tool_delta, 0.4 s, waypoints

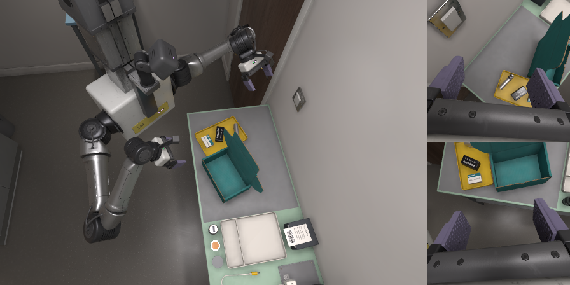R -102 862 346, 61 74 28, 45 -4 -89, 94. L 238 776 645, 55 68 -49, -74 13 -66, 94. Base. Camera 1220, 5 91 41, 100 -6 0

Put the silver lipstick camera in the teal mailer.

R500500500500500500500 L501500500 B519485641
